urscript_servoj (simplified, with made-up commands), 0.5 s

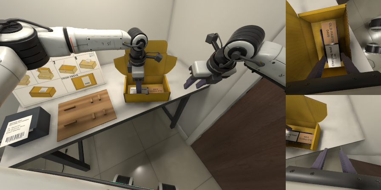R joints 76 41 -67 108 -115 90 49, 540 -160 860, 40 8 -91, 21 -98 0, 47. L joints 96 19 -103 76 -85 80 -23, 549 94 794, 6 1 -100, -98 -19 -6, 60. Torso joints 242. Base. Head 9 49. Camera 147 12 1208, 65 10 -75, 15 -99 0
right: servoj([1.3302, 0.7187, -1.1733, 1.8785, -2.0024, 1.5775, 0.8531])
right: rq_move(162)
left: servoj([1.6836, 0.3320, -1.7949, 1.3222, -1.4771, 1.3918, -0.4048])
left: rq_move(135)
set_torso([0.242])
set_base([0.000, 0.000, 0.0000])
set_head([0.1493, 0.8504])

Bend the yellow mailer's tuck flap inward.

right: servoj([1.3290, 0.7184, -1.1742, 1.8778, -2.0036, 1.5761, 0.8529])
left: servoj([1.8230, 0.4852, -1.6957, 1.4682, -1.3754, 1.4220, -0.4265])
set_base([0.000, 0.000, 0.0002])
set_head([0.1473, 0.8490])
